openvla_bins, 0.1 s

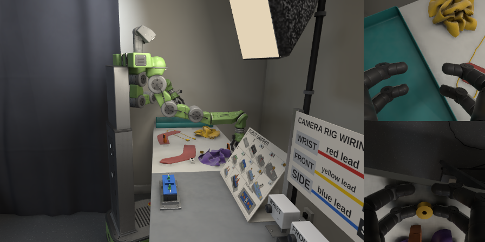R 383 220 1624, -1 97 24, 33 23 -92, 21, tips 18 -19 131, 18 17 131, -18 19 131, -18 -19 131. L -6 -127 2190, 52 85 -1, -38 22 -90, 46, tips 18 31 131, 18 -31 131, -18 -31 131, -18 31 131. Base. Camera 604, 2 -97 -25

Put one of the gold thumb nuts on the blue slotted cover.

128 128 128 128 128 128 33 128 127 128 128 127 128 128 126 128 128 129 127 128 128 128 128 128 128 93 128 128 128 128 128 128 128 128 128 128 128 128 128 128 128
